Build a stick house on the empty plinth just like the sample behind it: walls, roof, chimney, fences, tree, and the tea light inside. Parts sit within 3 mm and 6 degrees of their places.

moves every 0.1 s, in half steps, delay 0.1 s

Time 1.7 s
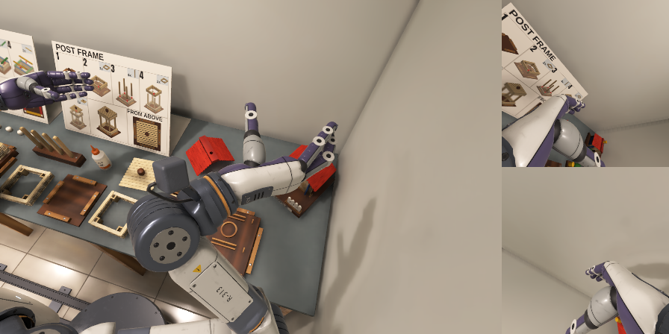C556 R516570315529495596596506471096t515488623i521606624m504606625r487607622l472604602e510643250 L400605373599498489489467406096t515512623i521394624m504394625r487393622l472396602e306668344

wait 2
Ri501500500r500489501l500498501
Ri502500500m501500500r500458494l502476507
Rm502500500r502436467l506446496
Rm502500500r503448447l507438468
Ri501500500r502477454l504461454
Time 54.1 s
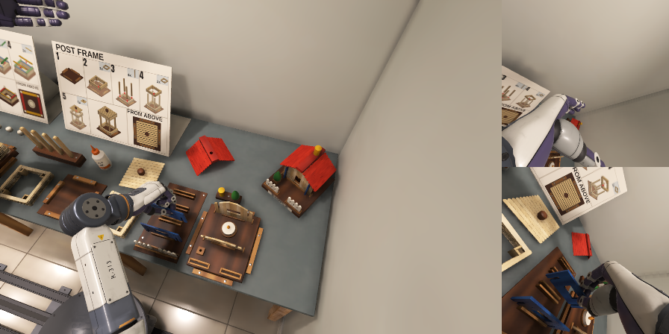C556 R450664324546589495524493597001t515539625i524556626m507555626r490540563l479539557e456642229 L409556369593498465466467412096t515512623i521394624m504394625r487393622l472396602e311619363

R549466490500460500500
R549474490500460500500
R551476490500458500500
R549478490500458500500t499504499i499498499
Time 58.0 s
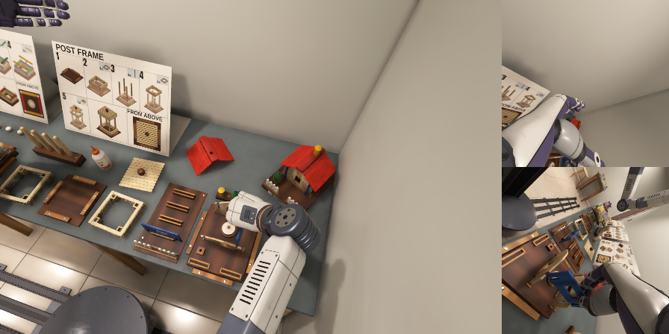C556 R501658317508588546403496525001t515539625i523555625m507555626r490540563l479539557e481609224 L410556368593498465466467412096t515512623i521394624m504394625r487393622l472396602e311619363

hold
hold
R499506497503500497500
R497514492508500497500
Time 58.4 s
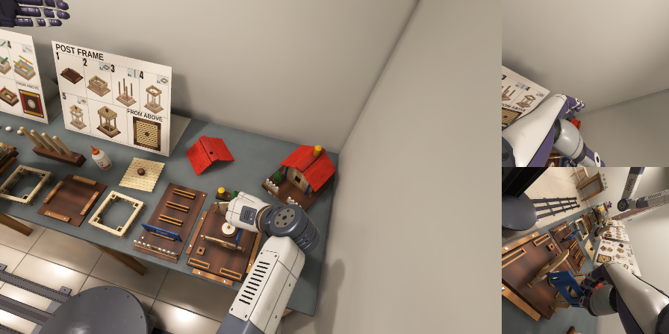C556 R501658317508588546403496525001t515539625i523555625m507555626r490540563l479539557e481609224 L410556368593498465466467412096t515512623i521394624m504394625r487393622l472396602e311619363

R495520487511500496500
R497522488511500496500
R499522493
R499520497
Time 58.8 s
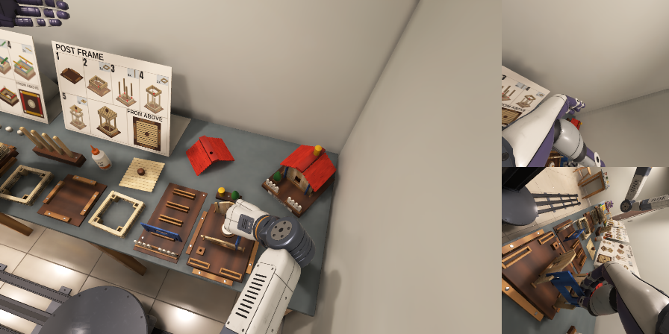C556 R501662315511585552403497524001t515539625i523555625m507555626r490540563l479539557e480610219 L410556368593498464466467412096t515512623i521394624m504394625r487393622l472396602e311619363

R499514502
R499508502
hold
hold
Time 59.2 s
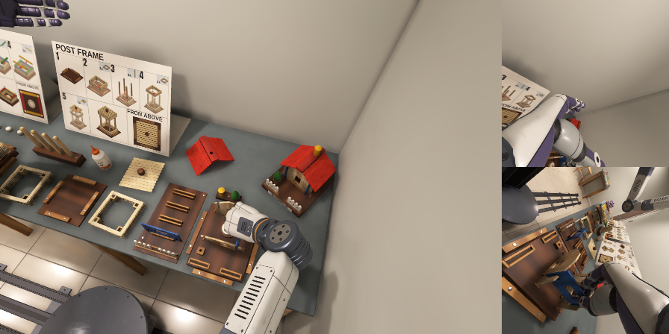C556 R501665315511585552403497524001t515539625i523555625m507555626r490540563l479539557e479612219 L410556368593498465466467412096t515512623i521394624m504394625r487393622l472396602e311619363

hold
R499504497502500501500
R500508496504502500500
R501508494
R500504496503500499500
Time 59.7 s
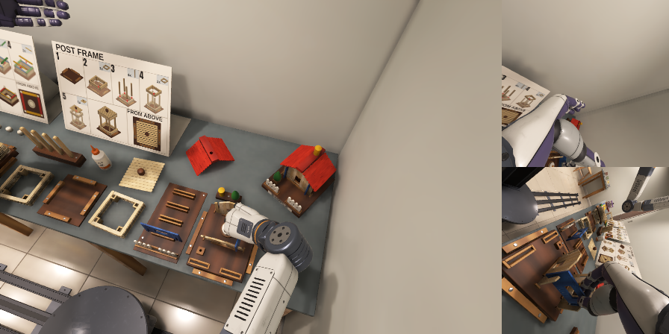C556 R501665315511584553403497525001t515539625i523555625m507555626r490540563l479539557e479612219 L410556369593498465466467412096t515512623i521394624m504394625r487393622l472396602e311619363

R498502499505500498500
R498504499
R500504500
R503500503
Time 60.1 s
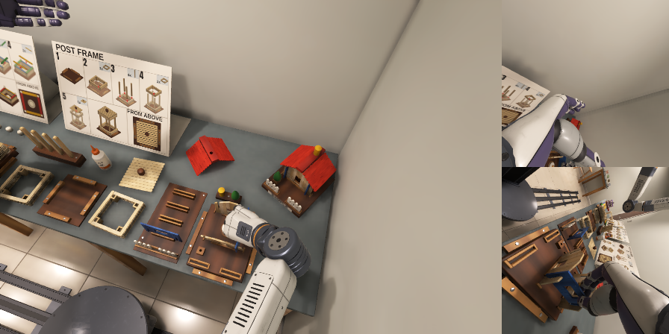C556 R500666314512583555403497525001t515539625i523555625m507555626r490540563l479539557e478612217 L410556368593498465466467412096t515512623i521394624m504394625r487393622l472396602e311619363

R501500507
R501500507
R500500504497500501500
R503500503495500502500
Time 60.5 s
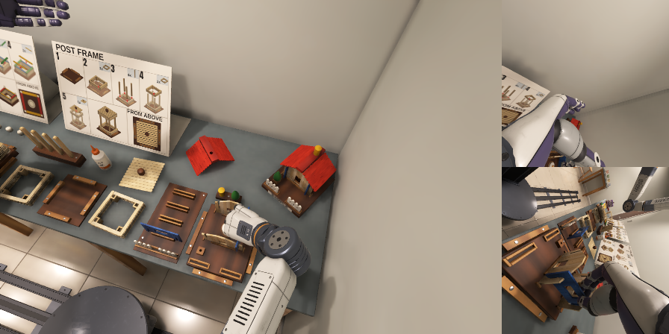C556 R501666315512582555403497525001t515539625i523555625m507555626r490540563l479539557e478613218 L410556368593498465466467412096t515512623i521394624m504394625r487393622l472396602e311619363

R502502505490500502500
R503504508488500503500e508494526
R502504510487500505500
R503504508487500505500
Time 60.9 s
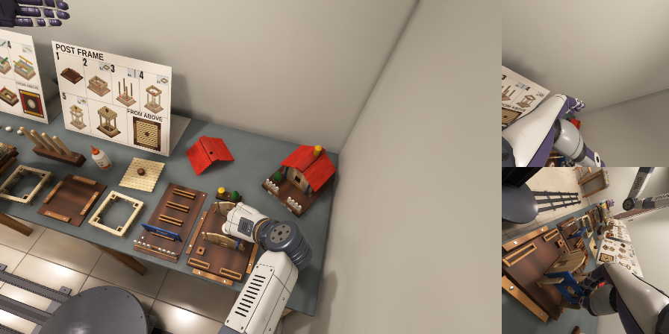C556 R501667316511585551403497525001t515539625i523555625m507555626r490540563l479539557e479613221 L410556368593498465466467412096t515512623i521394624m504394625r487393622l472396602e311619363

R500506504
R502508501
hold
R500504500
